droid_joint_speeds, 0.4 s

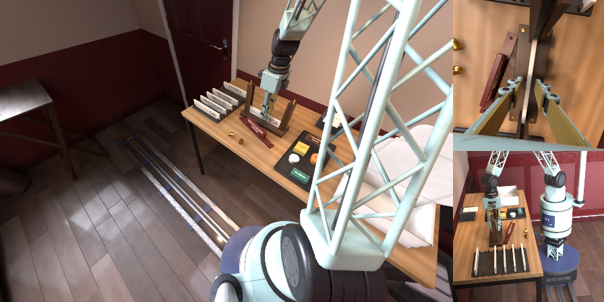R joints 8 30 116 0 34 -50, 691 -97 919, 0 0 -100, 66 -75 0, 34. Torso joints 55. Base. Camera 53 201 1475, 59 -7 -81, -12 -99 0

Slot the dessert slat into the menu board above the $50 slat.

[0.00, -0.07, -0.04, 0.00, 0.11, 0.00, 0.81, 0.000, 0.000, 0.000, 0.000]
